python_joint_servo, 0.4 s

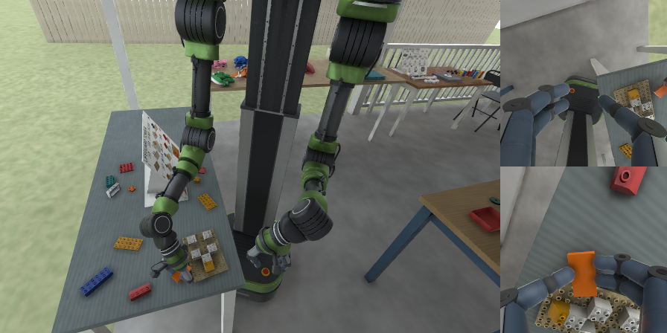R joints 2 5 73 40 -66 99, 504 -173 33, 0 -2 -100, -41 -91 1, 21, tips 0 -19 129, 12 19 131, -12 19 130. L joints -5 3 106 39 -95 114, 485 115 222, 0 0 -100, 18 -98 0, 37, tips 0 28 145, 12 -27 147, -12 -27 147. Torso joints 737. Base. Camera 844 95 879, -75 -13 -65, -23 97 8
right.servo_j([0.032, 0.082, 1.268, 0.692, -1.149, 1.730])
right.gripper.move(0.021)
right.move_thumb(0.000, -0.019, 0.129)
right.move_index(0.012, 0.019, 0.131)
right.move_middle(-0.012, 0.019, 0.130)
left.servo_j([-0.089, 0.053, 1.855, 0.676, -1.663, 1.986])
left.gripper.move(0.037)
left.move_thumb(0.000, 0.028, 0.145)
left.move_index(0.012, -0.027, 0.147)
left.move_middle(-0.012, -0.027, 0.147)
torso.move(0.737)
base.move(0.000, 0.000, 0.000)

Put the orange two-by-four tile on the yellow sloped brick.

right.servo_j([-0.021, 0.139, 1.233, 0.682, -1.472, 1.375])
right.gripper.move(0.007)
right.move_thumb(0.000, -0.014, 0.126)
right.move_index(0.012, 0.016, 0.129)
right.move_middle(-0.012, 0.016, 0.129)
left.move_thumb(0.000, 0.028, 0.146)
